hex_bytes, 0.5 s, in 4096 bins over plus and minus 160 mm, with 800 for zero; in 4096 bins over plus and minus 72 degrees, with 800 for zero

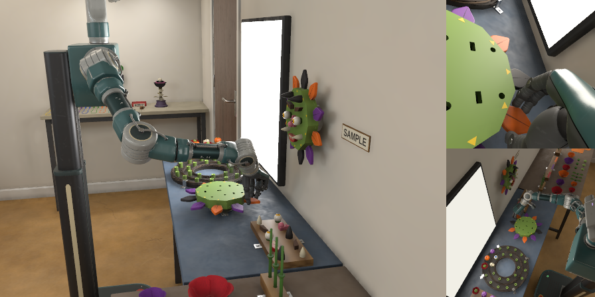R 93 567 1321, -1 100 0, 44 0 90, 32, tips 15 24 124, 24 71 125, 6 70 125, -10 42 56, -22 42 51. Base. Camera 626, 0 28 96, 100 1 0

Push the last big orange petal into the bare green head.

8048087F1800800800A377EC750822809865814800858812800800800800800800800800800
